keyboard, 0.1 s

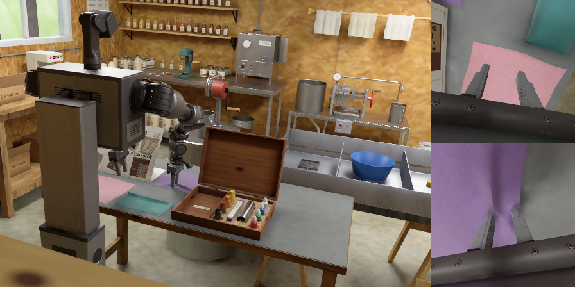R -164 910 1962, -6 100 2, -34 0 -94, 30. L -425 824 1892, 16 99 -5, -34 1 -94, 46. Base. Camera 924, 2 32 95, 100 -6 0

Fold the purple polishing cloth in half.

R> x1
